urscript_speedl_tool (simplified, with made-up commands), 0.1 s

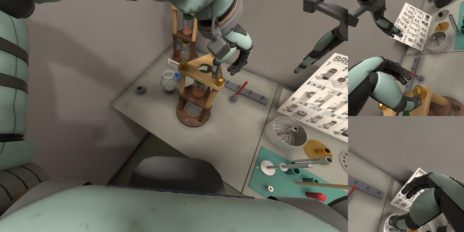R 333 212 249, 0 100 0, 80 0 60, 45, tips 12 11 104, 20 68 105, 6 68 105. L 123 215 226, 0 100 0, -94 0 -33, 35, tips 13 -16 104, 20 -63 105, 5 -63 105. Base. Head 4 55. Camera 1322, -1 90 44, 100 1 0

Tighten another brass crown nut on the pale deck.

right: speedl(in_tool([0.000, 0.000, 0.000, 0.00, 0.00, 0.00]), a=5)
right: rq_move(112)
right: set_thumb([0.000, 0.000, 0.000])
right: set_index([0.000, 0.000, 0.000])
right: set_middle([0.000, 0.000, 0.000])
left: speedl(in_tool([0.006, 0.013, -0.040, 0.00, 0.00, -0.26]), a=5)
left: rq_move(145)
left: set_thumb([0.000, 0.000, 0.000])
left: set_index([0.000, 0.000, 0.000])
left: set_middle([0.000, 0.000, 0.000])
set_base([0.000, 0.000, 0.00])
set_head([0.00, 0.00])
